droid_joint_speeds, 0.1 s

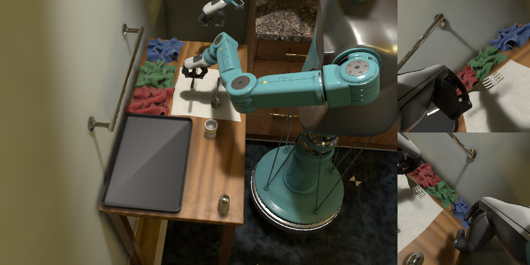R joints 43 57 -39 116 44 -73 39, 508 -291 182, 0 0 -100, 100 9 0, 14, tips 17 26 106, 17 68 108, 6 43 74. L joints 75 1 -93 77 27 -80 90, 547 -51 112, 7 1 -100, -99 -9 -7, 0, tips 18 -36 106, 19 -52 108, 7 -45 63. Torso joints 304. Base. Camera 367 929 1107, 9 -58 -81, -99 -16 0

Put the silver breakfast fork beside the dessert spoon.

[0.00, 0.00, 0.00, 0.01, -0.01, -0.01, 0.01, 0.85, 0.000, 0.000, 0.000, 0.000, 0.000, 0.000, 0.000, 0.000, 0.000, 0.00, 0.01, 0.00, 0.02, 0.00, -0.01, 0.01, 1.00, 0.000, 0.000, 0.000, 0.000, 0.000, 0.000, 0.000, 0.000, 0.000, 0.000, 0.024, -0.073, -0.07]
